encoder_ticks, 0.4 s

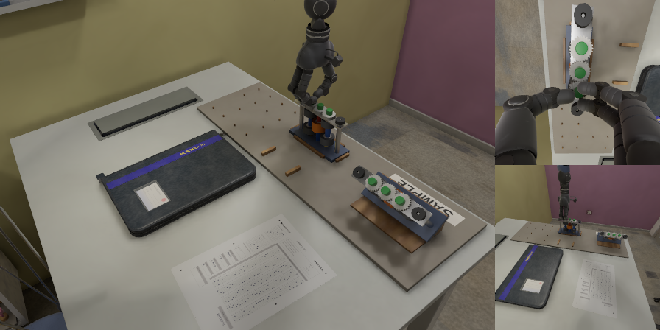R joints 90 70 -107 80 -74 4 -39, 704 -722 145, -2 2 -100, -76 65 3, 2, tips 0 -15 158, 15 9 159, -15 10 160. Torso joints 790. Base. Camera -230 -836 705, 72 25 -65, 27 -96 -7
3069,2840,829,2956,1210,2093,1608,2,0,-15,158,15,9,159,-15,10,160,790,0,0,2048

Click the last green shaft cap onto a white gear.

3079,2843,834,2961,1195,2092,1608,36,0,-35,165,15,36,168,-15,34,167,790,0,0,2048
